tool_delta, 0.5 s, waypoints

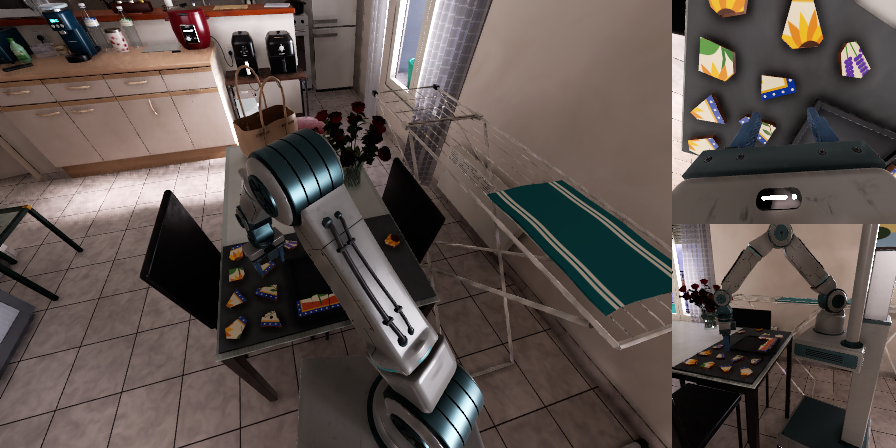R -204 671 443, 0 100 0, 72 0 69, 66. Base. Camera 1490, 0 74 68, 100 0 0

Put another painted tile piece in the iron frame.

R534495517500500523500 B500500500
